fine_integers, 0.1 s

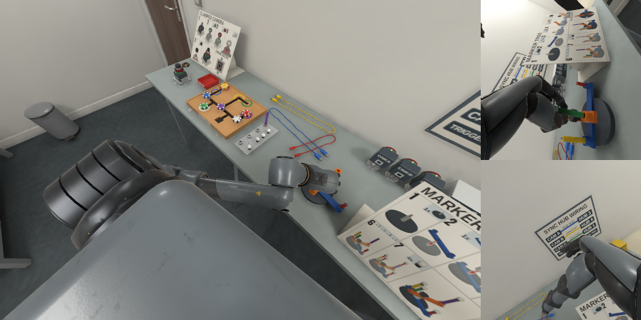R 494 -276 500, 59 67 -45, 70 -70 -12, 96, tips 17 -13 122, 29 106 123, 6 107 125, -18 107 121. L 454 -40 130, 58 -5 -81, -26 93 -24, 0, tips 16 -34 123, 24 -55 125, 6 -45 63, -14 -43 56. Base. Head 37 57. Camera 106 42 631, 43 33 -84, 61 -79 0
49409,-27596,50031,-21808,-8059,-12591,9600,1683,-1272,12193,2906,10596,12349,560,10700,12461,-1797,10679,12108,45368,-3973,12999,-4358,24974,-2094,0,1592,-3399,12280,2425,-5547,12451,560,-4477,6349,-1355,-4279,5646,0,0,0,6536,10018

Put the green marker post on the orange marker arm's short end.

49408,-27586,50034,-21809,-8057,-12592,9600,1682,-1267,12195,2905,10594,12350,560,10697,12462,-1797,10676,12109,45315,-3920,12886,-4411,24990,-2243,7,1882,-4368,12000,2310,-4539,12107,560,-4478,6340,-1347,-4288,5648,-3,2,-3,6529,10015
